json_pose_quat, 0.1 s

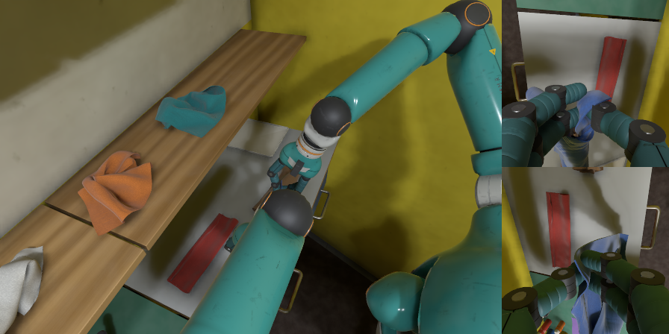R 445 -135 1107, 37 14 -92, -92 -8 -39, 0, tips 0 -6 146, 12 4 147, -12 4 148. L 429 64 1110, 40 -1 -92, 91 8 40, 0, tips 0 3 146, 12 -7 147, -12 -4 147. Base. Camera 236 279 1659, 40 -58 -71, -86 -50 -7
{"right": {"position": [0.445, -0.135, 1.107], "rotation": [0.182, -0.730, 0.653, -0.092], "gripper": 0.000, "thumb": [0.000, -0.006, 0.146], "index": [0.012, 0.004, 0.147], "middle": [-0.012, 0.004, 0.148]}, "left": {"position": [0.429, 0.064, 1.110], "rotation": [0.154, 0.663, 0.720, 0.134], "gripper": 0.000, "thumb": [0.000, 0.003, 0.146], "index": [0.012, -0.007, 0.147], "middle": [-0.012, -0.004, 0.147]}, "base": [0.000, 0.000, 0.000]}

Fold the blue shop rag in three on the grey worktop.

{"right": {"thumb": [0.000, 0.010, 0.139], "index": [0.012, -0.007, 0.141], "middle": [-0.012, -0.009, 0.141]}, "left": {"thumb": [0.000, -0.012, 0.138], "index": [0.012, 0.007, 0.141], "middle": [-0.012, 0.007, 0.141]}}
